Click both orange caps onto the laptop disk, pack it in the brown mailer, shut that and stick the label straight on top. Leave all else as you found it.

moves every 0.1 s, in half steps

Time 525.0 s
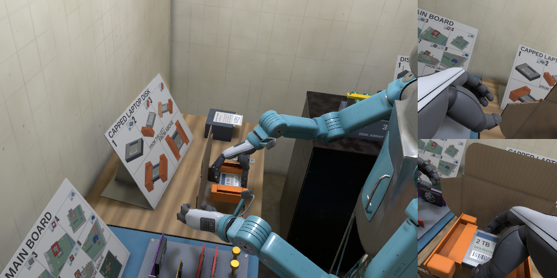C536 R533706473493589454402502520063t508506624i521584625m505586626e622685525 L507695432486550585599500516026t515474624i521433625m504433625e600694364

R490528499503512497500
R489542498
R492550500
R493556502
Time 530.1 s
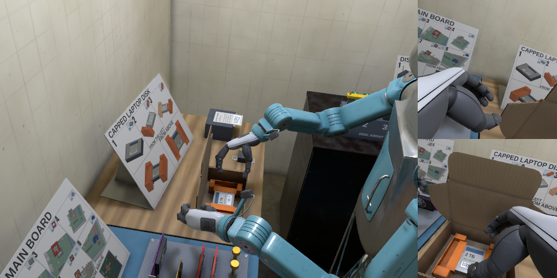C536 R535702482487586450404502528060t515509625i521584626m504584626e626684533 L507695432485550585599500517026t515474624i521433625m504433625e601694365

R505492600475508509500t500510500i500489500m500488500
R504492602475508509500t500510500i500488500m500488500
R500492600478508509500t500509500i500489500m500494500
R495492599478510509500t500509500i500494500m500494500
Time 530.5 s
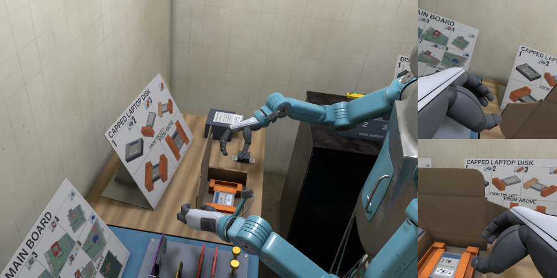C536 R536700503478575437406500533035t515520625i521570626m504571626e637684544 L507695432485550585599500517026t515474624i521433625m504433625e601694365

R490492599476510511500t500503499i500497499m500497499
R481492594476510511500t501513496i500490497m500492498 L501500499500498500500
R454490567474510511500t500500499i500499500m500499500
R430486534474510511500t501508498i500495499m500498499 L501500501
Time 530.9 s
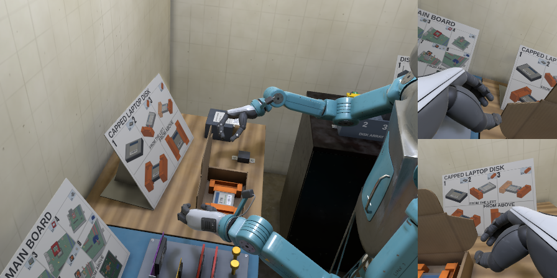C536 R530697521468560427408500540018t516530622i521562624m504565624e640682548 L507695432484550585598500518026t515474624i521433625m504433625e601694365

R432490508481508509500t499495502i500505502m500503501
R450494498487504505500t500501501i500499500m500499500 L500500500
R473496497494502503500t499496502i500504501m500502501
R490498499499502501500
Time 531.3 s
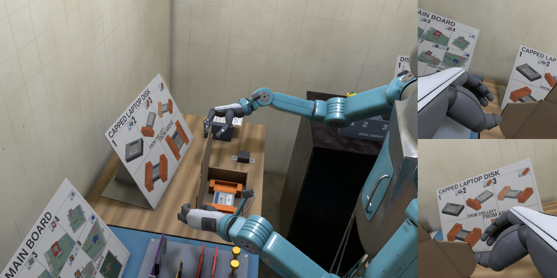C536 R519695522463550422410500543022t515528624i521565625m504566625e631681544 L507695432485550585598500518026t515474624i521433625m504433625e601694365

hold
R501500499
R501500496t500504500i500497500m500497500 L500500503t500496500i500502500m500503500
R502500477500502500500t500507500i500495500m500495500 L501500523t500494500i500504500m500505500
